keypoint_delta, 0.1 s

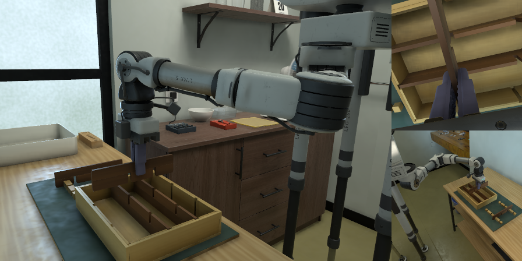R -124 246 646, 0 100 0, 60 0 -80, 5. Base. Camera 1166, 0 23 97, 100 -2 0

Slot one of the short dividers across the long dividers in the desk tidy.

R500506500503500496497500504
